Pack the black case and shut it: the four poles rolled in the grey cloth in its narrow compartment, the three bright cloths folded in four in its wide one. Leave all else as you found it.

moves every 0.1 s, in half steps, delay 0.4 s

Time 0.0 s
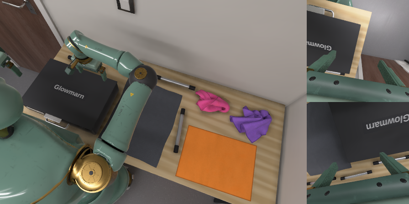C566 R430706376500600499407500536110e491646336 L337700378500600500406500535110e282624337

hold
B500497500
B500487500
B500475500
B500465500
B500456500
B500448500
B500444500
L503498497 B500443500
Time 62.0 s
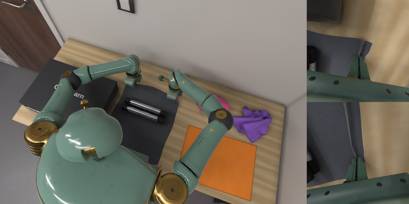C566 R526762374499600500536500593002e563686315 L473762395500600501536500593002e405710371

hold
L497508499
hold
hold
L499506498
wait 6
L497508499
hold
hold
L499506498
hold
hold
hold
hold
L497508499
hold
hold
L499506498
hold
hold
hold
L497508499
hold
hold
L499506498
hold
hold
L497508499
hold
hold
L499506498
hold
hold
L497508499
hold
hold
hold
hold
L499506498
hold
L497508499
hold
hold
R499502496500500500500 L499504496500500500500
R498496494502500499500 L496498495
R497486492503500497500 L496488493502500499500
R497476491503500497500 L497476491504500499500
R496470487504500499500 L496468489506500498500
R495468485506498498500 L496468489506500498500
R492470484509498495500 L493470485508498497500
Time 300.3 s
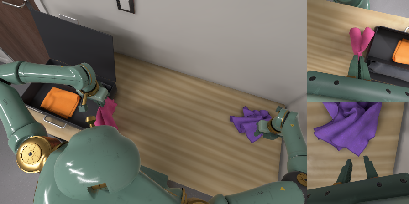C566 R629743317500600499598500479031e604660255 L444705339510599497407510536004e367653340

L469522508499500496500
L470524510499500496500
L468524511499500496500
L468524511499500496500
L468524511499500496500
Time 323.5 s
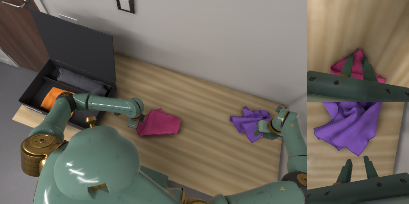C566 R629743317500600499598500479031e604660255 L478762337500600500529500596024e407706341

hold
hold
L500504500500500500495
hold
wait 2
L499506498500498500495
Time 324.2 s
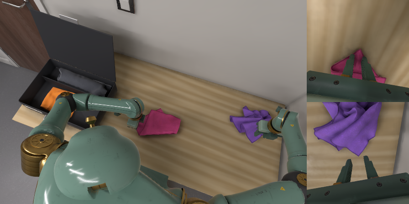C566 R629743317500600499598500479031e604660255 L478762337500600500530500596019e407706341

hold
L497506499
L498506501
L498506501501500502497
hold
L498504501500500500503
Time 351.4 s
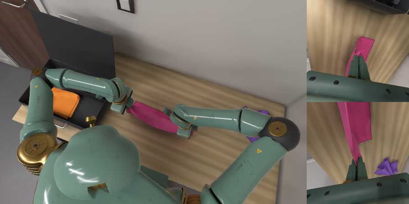C566 R540723316529596505533486593002e580632287 L470722343513599511535485593002e393675352

hold
hold
hold
hold
hold
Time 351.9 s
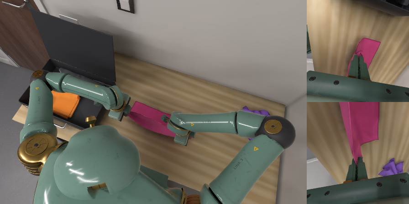C566 R538727310529596504533487594002e580634288 L468726337513599510535486593002e392678351

R501504496498502501500 L501506497496500501500
R499512492495502504500 L501512497492500503500
R501522485489504506500 L503522495489500504500
R502530480485504505500 L504530494485502505500
R502534487483504506500 L506534500483502506500
R505536496482504508500 L506534506481502506500
R507532508482506508500 L506532513481502506500
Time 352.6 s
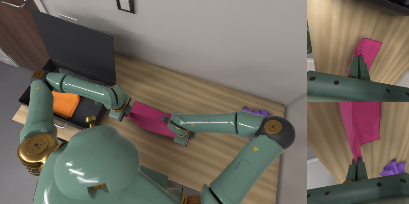C566 R538728310528596502534489594002e580636288 L468727337512599507535489593002e392679351

R510528518484506508500 L509530520484502508500
R511526526487504506500 L511526526487500506500
R511524528489502504500 L511522528489500504500e520518497
R512522530489502504500 L512520530489502504500
R513520532489504504500 L512522530489502504500
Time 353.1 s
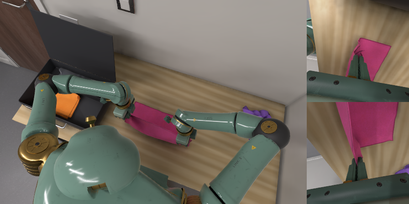C566 R539737308521596484538506592002e582644290 L470736338506599490537507593002e395684350

R512520530491504505500 L512522530489500504500
R512522530491502505500 L512522530491500503500
R511524528491502503500 L511524528491502505500
R511526528491504503500 L511524528491502505500
R513526527491504503500 L511526528491500503500
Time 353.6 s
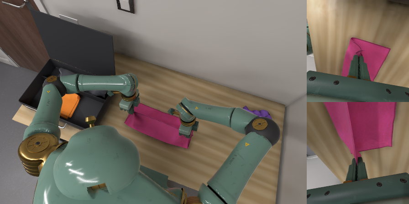C566 R543744316516595472541520589002e580650293 L473743346501597478537520590002e401688350

R511526526492502503500 L511526526492500503500
R511526526492502503500 L511526526492500503500
R511524526491502503500 L511526526493500504500
R511522526492502503500e477536514 L511526526493502504500
R510518524494502502500e484538508 L510524524492502503500
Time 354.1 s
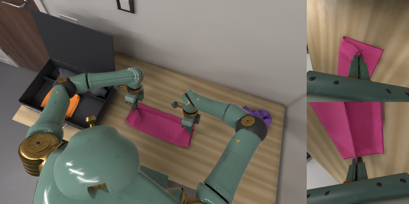C566 R546752325511592462542531585002e574659299 L477751355496594467537532587002e412691350

R508512518495502504500 L506518519494500502500
R506506511 L504510511
R501502504 L501504504
L500500500500500500500
hold
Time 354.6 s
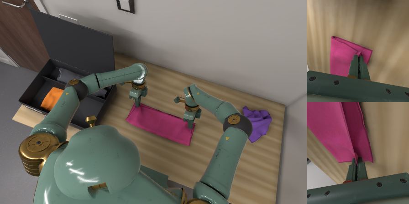C566 R548758332508589455543538582002e569667302 L479758362493591460537540584002e421693349

hold
hold
hold
R500498500497500499515 L499498498500500500515
R500498500497500499514 L500498500500500500514
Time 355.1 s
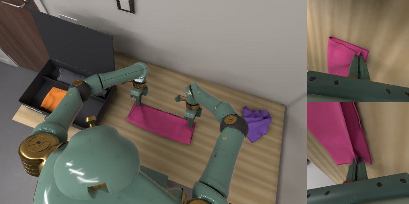C566 R549759333507589454543539582002e568669302 L480759363493591459536541584002e424693349

R500498500500500500500 L501496502
R503496501 L501496502
R503496503 L501496504
R502496506 L502496506
R500494506 L503494508
R501492508500500500505 L504488511500500500504
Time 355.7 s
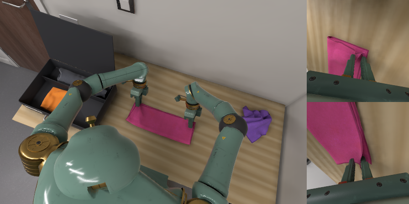C566 R549758333507588454543539581016e567669303 L480759364493591459536541584016e424693349

R503486514 L506478517
R504480518 L510472522501498502504
R508474518504502499500 L513468513507490502500
R518468515508506497500 L515468499514482504506
R530462502511512496500 L513468489516476505500
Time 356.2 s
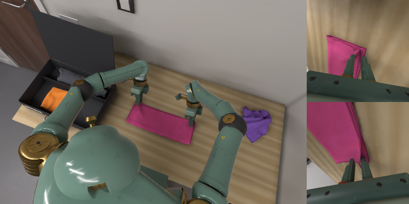C566 R550757335507588454543539581021e566669303 L481757366493591459536541584020e426692349

R541460490517516494506 L513470483516474505505
R549458482523518492500 L514470478518474504500
R552456478523520494503 L514472478518474504505
R554456478523520494500 L512474479516476505500
R554460480521522493500 L512476479514474504503
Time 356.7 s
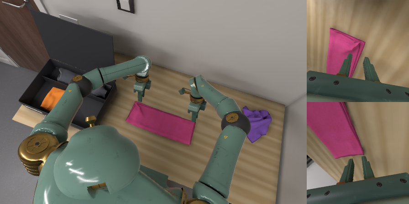C566 R554750339506590458548534581021e569663302 L484749368495594466525534591030e425687351

R554472480515524495500 L516486478509472503500
R554484480510528499500 L518494479507470502503
R554490480508530499500 L520500478505470503500
R555490482510530499500 L522502478503470503503
R555492482510530499500 L520502477503470501500
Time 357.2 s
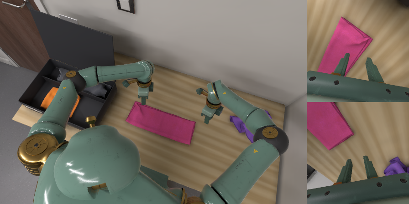C566 R569738334506597477564513575030e588651286 L488742362497598481499519598043e420682354

R554492480508530499500 L520502477504468501503
R555492482508530499500 L520502477504468501500
R555492482510530499500 L520502477503470503503
R555490482510530499500 L520502478503470503500
R555490482510530499500 L518502479504470501503
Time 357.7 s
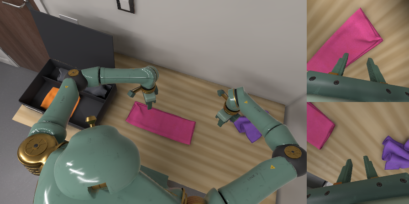C566 R586735328502599487585506553030e598651269 L494742356500599487467513594052e423680354

R555494482509530497500 L518502477504470501500
R555498482508530497500 L518502477505470503503
R559508482504530501500 L520502477505470503500
R562520483502530499500 L520502478504468501503
R559526487501530497500 L518502479504468501500
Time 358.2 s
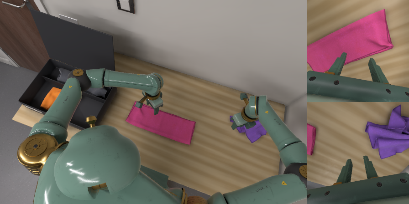C566 R601733324500600496596501527030e603652257 L500743350501600491441508580058e428679354

R557528487501528497500 L518502479503470501503
R551524487500526500500 L518502477503470501500
R543522490500522500500 L518502479505470503500
R534518493499516498500 L517502482505474503500
R525512494501512497500 L512502485503480501503
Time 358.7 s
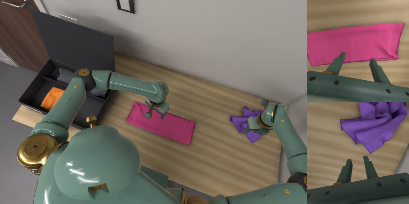C566 R616737320500600499600500501030e604655253 L504744345501600496421504562064e433677353

R518506496502508499500 L507500489502486499500
R509504497500506500500 L504500492500492500500
R504502499
L499500498500500500500
hold
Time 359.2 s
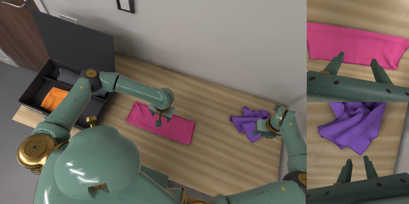C566 R628743318500600499598500481030e604660255 L509745340500600500408500538070e440675351

hold
L500504500
L500512500
L499524498
L499532498e500530494
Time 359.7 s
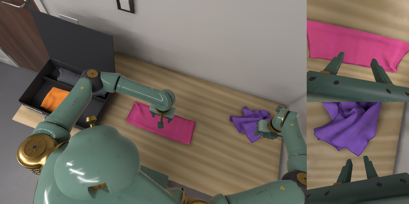C566 R629743317500600499598500479030e604660255 L510745339500600500407500536070e441675351

L500536500
L500538500
L499538498
L500536500
L500526500
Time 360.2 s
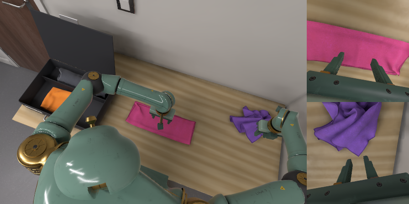C566 R629743317500600499598500479030e604660255 L510751339500600500407500536070e441681350

L500516500
hold
hold
hold
L499500498
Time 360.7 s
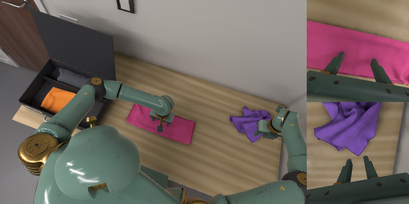C566 R629743317500600499598500479030e604660255 L510760339499600500407500536070e441686348

L499504498
L499506498
L500506500
L500506500
L500506500
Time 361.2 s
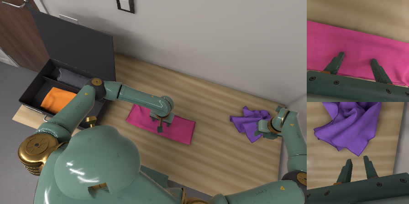C566 R629743317500600499598500479030e604660255 L510761339500600500407500536070e441686348

L500508500501500497494
hold
L500506500500500500500
L499506498
L499506498499500498494
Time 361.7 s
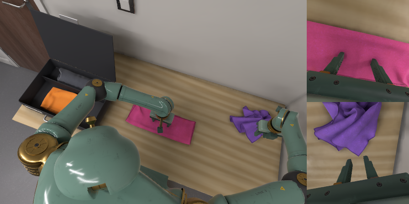C566 R629743317500600499598500479030e604660255 L510762339500600500407500536070e442687347

hold
hold
hold
L498506501500500500495
hold
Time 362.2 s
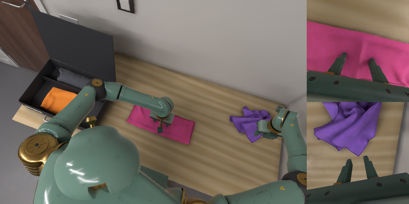C566 R629743317500600499598500479030e604660255 L510762339500600501407500536059e441687347

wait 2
L499508498499500498495
hold
L499506498
L499506498498500501500
L499506498498500501495
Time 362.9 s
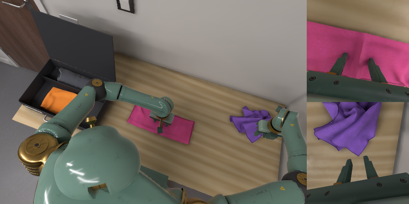C566 R629743317500600499598500479030e604660255 L510762339500600501407500536050e441687347

hold
hold
hold
L497508499500500500494
hold
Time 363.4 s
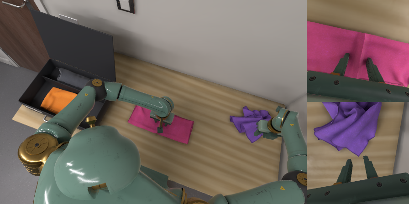C566 R629743317500600499598500479030e604660255 L510762339500600500407500536045e442687347

L497506499
hold
L500506500499500498495
hold
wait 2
L497508499500500500495
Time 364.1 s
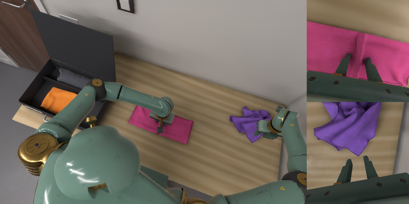C566 R629743317500600499598500479030e604660255 L510762339500600500407500536039e442687347

hold
L499506498
hold
L497506499500500500494
hold
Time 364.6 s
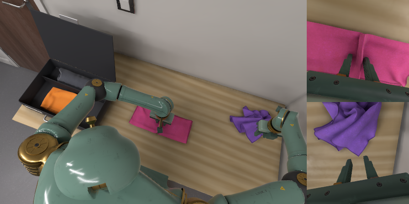C566 R629743317500600499598500479030e604660255 L510762339500600500407500536030e441687347

hold
hold
L500506500498500501495
hold
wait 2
L497506499500500500494
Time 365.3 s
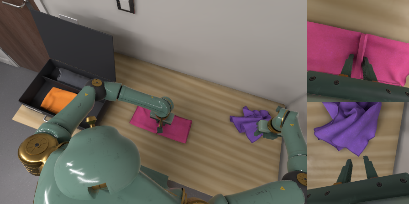C566 R629743317500600499598500479030e604660255 L510762339500600500407500536020e441687347

hold
hold
hold
L497508499500500500495
hold
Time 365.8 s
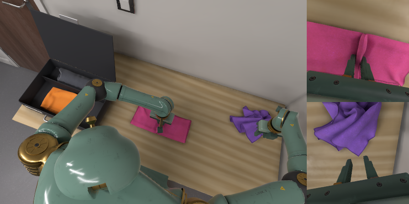C566 R629743317500600499598500479030e604660255 L510762339500600500407500536015e442687347

hold
L498506501
L497506499500500500495
hold
hold
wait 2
